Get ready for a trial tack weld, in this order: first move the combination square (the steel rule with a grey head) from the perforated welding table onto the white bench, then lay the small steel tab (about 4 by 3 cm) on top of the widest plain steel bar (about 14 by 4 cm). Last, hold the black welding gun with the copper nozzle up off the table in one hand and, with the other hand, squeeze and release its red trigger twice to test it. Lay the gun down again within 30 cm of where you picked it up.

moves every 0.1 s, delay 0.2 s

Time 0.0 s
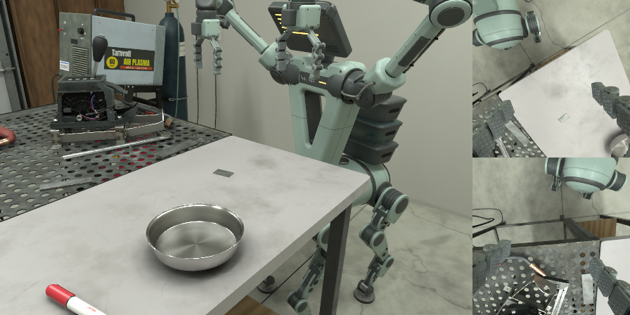C523 R477558566500600500552500414116e485510649 L538546490500600500552500415116e620504482

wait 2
L501499499
L503498497500499501500
L506498495500498503500
L508497493500497504500e515504501
L510496492501497504500e517504502
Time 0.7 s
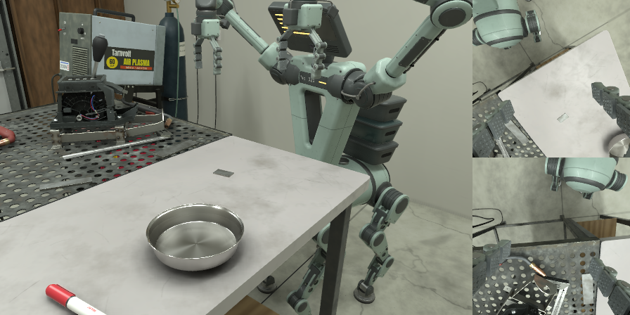C523 R477558566500600500552500414116e485510649 L539546489499600500553501415116e621505482

L512495491501497504500e519506500
L514496490501496505500e521509499
L515496489501495506500e524512500
L516496489502495507500e525514500
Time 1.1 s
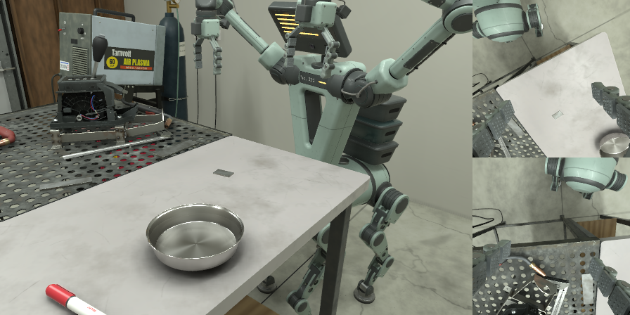C523 R477558566500600500552500414116e485510649 L543544485492600501557506418116e629507482

L516497489503496508500e526516499
L517498489503496508500e527519498
L517500490503497509500e526523497
L515501491503497509500e525526496
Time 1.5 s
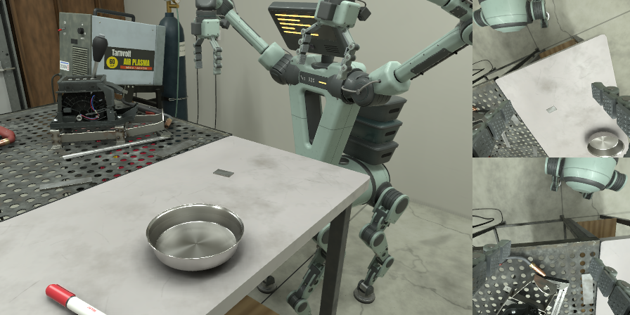C523 R477558566500600500552500414116e485511649 L551542480479598504561516423116e640514482

L514502492504498509500e522528495
L511504494505499510500e520531495
L508505497505500510500e516533493
L505505499505501510500e512533492
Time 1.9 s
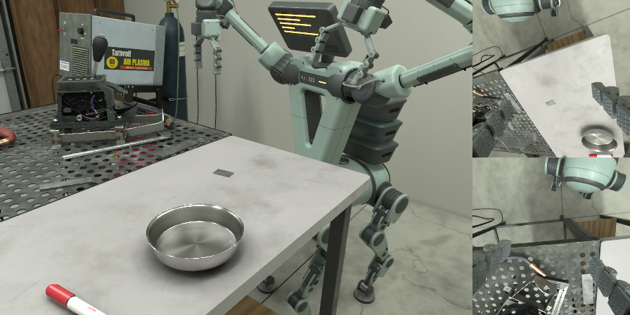C523 R477558566500600500552500414116e485511649 L558543476462592510560532427116e654530479

L502506502504503510500e508534491
L498506505504504510500e503535489
L494505508504505510500e498535487
L491503511504507509500e493531486
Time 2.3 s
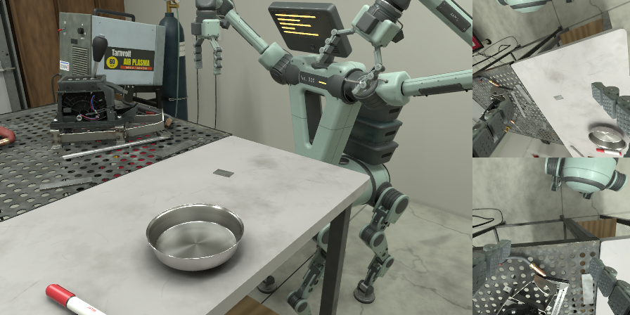C523 R477558566500600500552500414116e485511649 L559546476450585517552545427116e657542476

L488502514503508509500
L485501517502509509500e483527484
L484499521501510508500e479524484
L483496524500510508500e475520484
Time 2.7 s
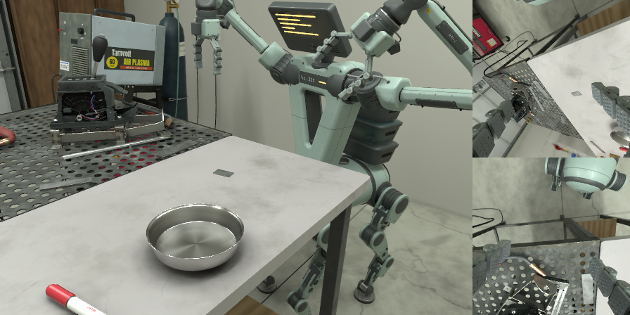C523 R477558566500600500552500414116e485511649 L553547483439574529534557425116e652560467

Re500499499 L483494526499511507500e473515484
L483493529498512507500e471509486
L482492534497513507500e467506485
Re500498501 L483493532496511505500e469500488
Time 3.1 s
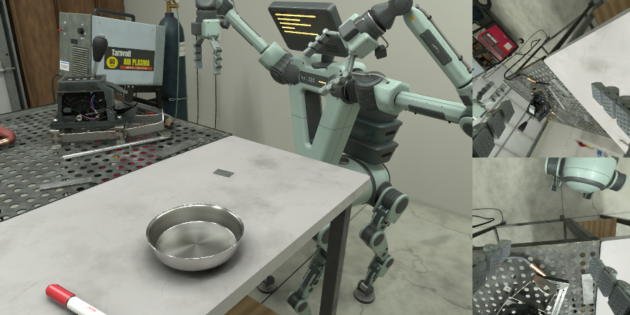C523 R477558566500600500552500414116e485510649 L547545492437568536518559421116e644566462

Re501500500 L482497526497507502500e468496489
L473504516500500496500e461496490
L464512506502493491500e457494491
L462515501502490490500e460492494
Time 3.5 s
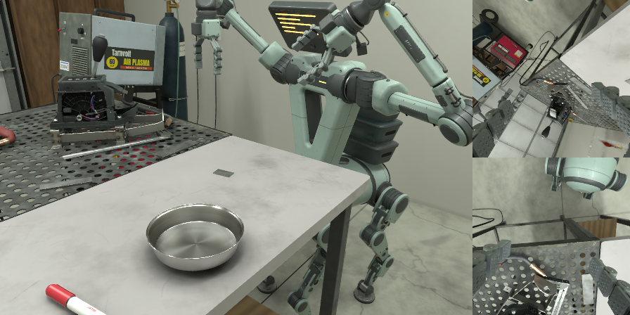C523 R477558566500600500552500414116e485510649 L538543505439568542504555417116e629566456

L465515501501489490500e462490497
L468514503499488491500
L471513503498488492500
L475511503498490494500
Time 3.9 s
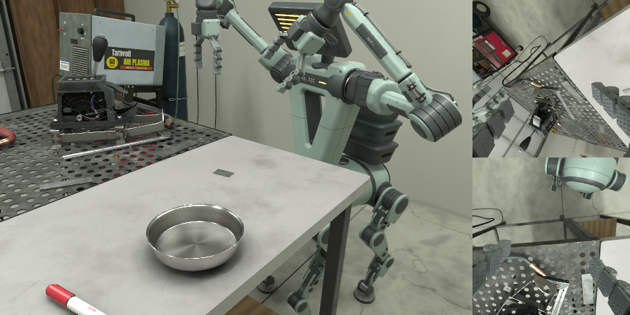C523 R477558566500600500552500414116e485510649 L520551507446578532528553420116e605561453

L479509503497491496500e480490502
L483508503497492496500e483488503
L486506503498493497500
L489505502498495498500
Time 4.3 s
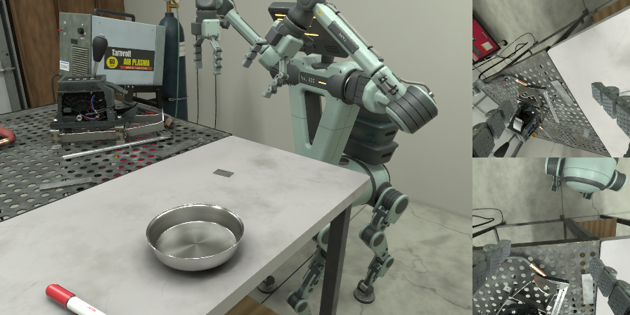C523 R477558566500600500552500414116e485510649 L511555509449583523542547423116e596558454

L492503502498497499500
L496501502499498500500
L499501500
hold
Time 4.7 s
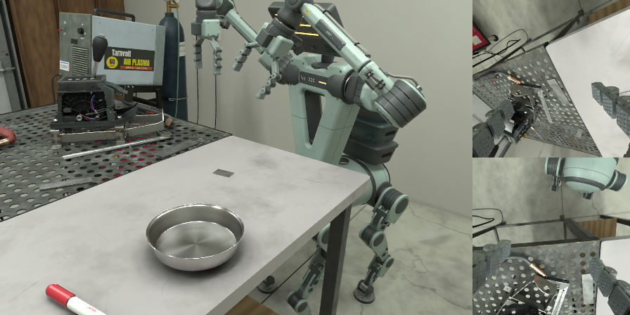C523 R477558566500600500552500414116e485510649 L507556510450585517549544424116e590555455

hold
hold
R494502503500504500460 L491502501499500498460
R486504506500508500460 L481505503497501497460
R478507510500512500460 L470509505494501495460
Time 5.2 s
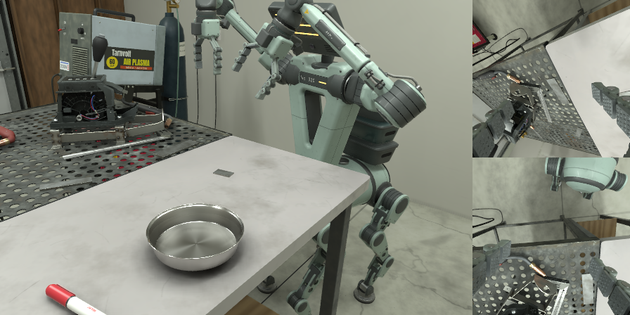C523 R477558566500600500552500414116e485510649 L507557510450585517549544424116e590555455

R473509513500515500500 L462512506493501493460
R469510514500517500460 L456513507492502493460
R468511514500518500460 L454514507492502493460e456488522
R468510514500519500460 L455514507492501493460e458487525
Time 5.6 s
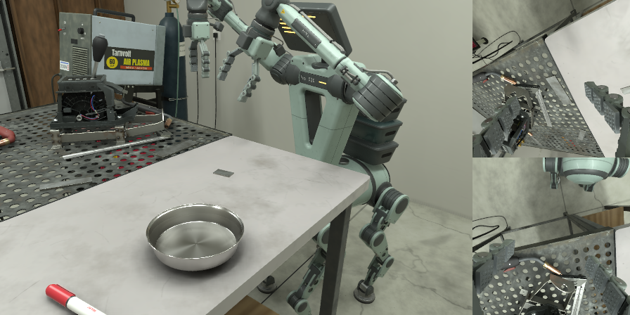C523 R467562571500600500533500406096e483514653 L492561512459591510551532420087e570551462

R468510515500519501470 L454513507491501493462
R468510515500518501500e498504505 L454515506491502493500
R468510514500518500500e498504503 L454516505491502493500
R468510514500518500500e497505501 L455519504493501495500
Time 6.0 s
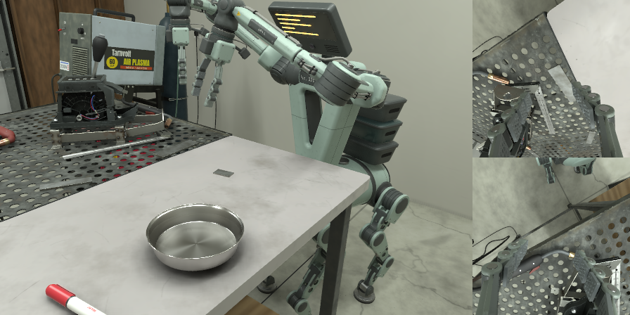C523 R454566576500600500508500400073e482516656 L474567515469595500552517416061e555547471

R468511515500518501500 L456522503494501497500
R468510514500518501500 L461525500
R468510514500518500500e492510499 L466525499499500500500
R469511514501518500500e490514499 L474520498
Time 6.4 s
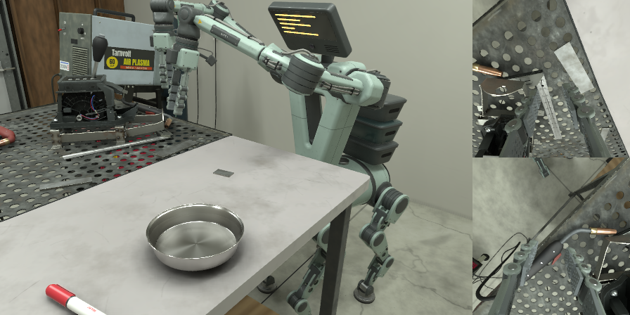C523 R439571583500600500480500402046e481519657 L454575517479597490551503414038e539545487

R470512514501518501500 L483515499
R473514512500518501500 L491507499
R476516510500517501500e493512499
R481515508500513501500e492514500
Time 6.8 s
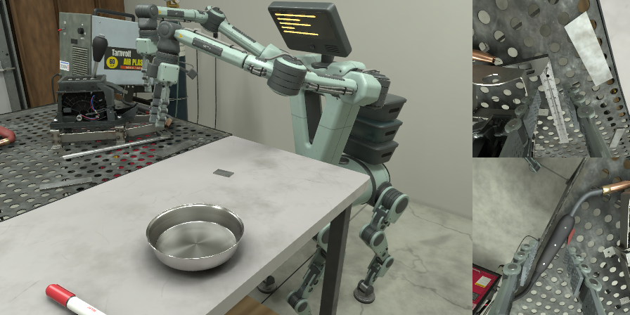C523 R424576590501600500450500413045e476525656 L442585516479597489551501414038e532549495

R488511506500508501500e495510501
R495505503500504501500
R499501500
R500499499500500500500
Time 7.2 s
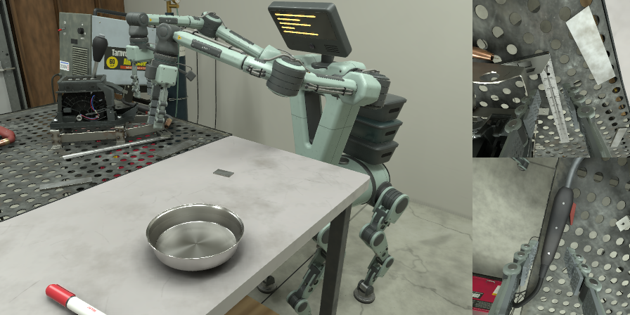C523 R417582593500600500436500423046e474529656 L442585516479597489551502414038e532549495

hold
R500500500
L500502500
L497509499
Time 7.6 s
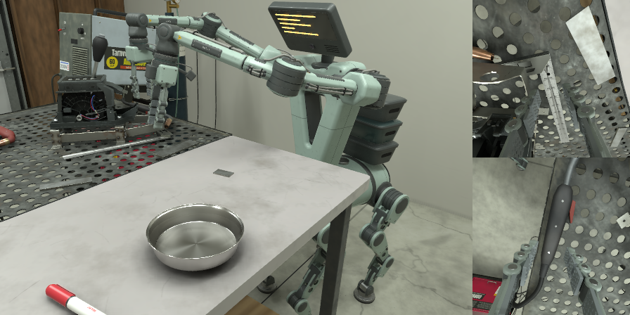C523 R417582593500600500435500424045e474529656 L442585516479597489551502414038e532549495

L495516498
L496521498
L497521499500500501500
L499517500
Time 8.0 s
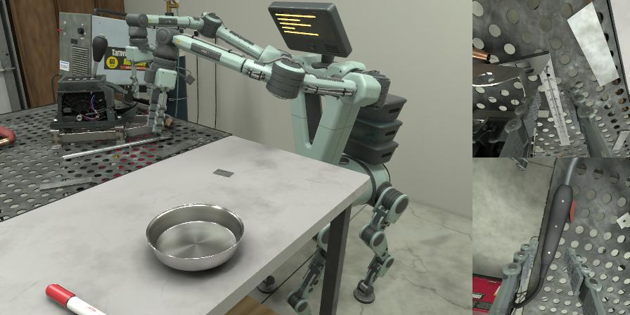C523 R417582593500600500435500424045e474529656 L441588516479597490551502414038e531551495

L500511499
hold
L500501500
L500500500500500500462
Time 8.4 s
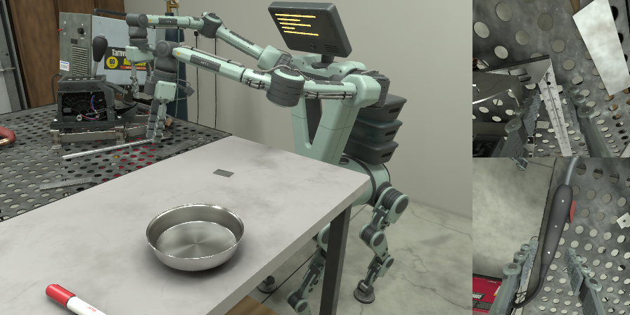C523 R417582593500600500435500424046e474529656 L440596515478597489551502414038e532556494

hold
hold
hold
hold
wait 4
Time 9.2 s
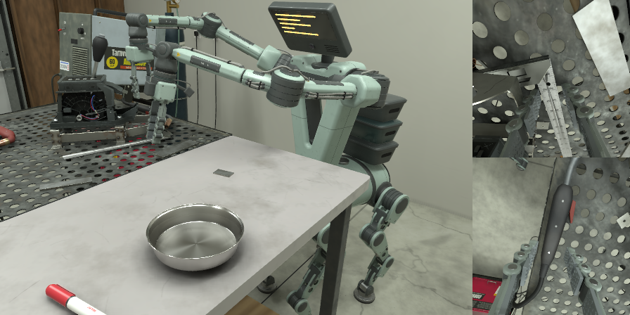C523 R417582593500600500435500424045e474529656 L440596515478597489551502414033e532556494

hold
hold
hold
L502499497499500500500
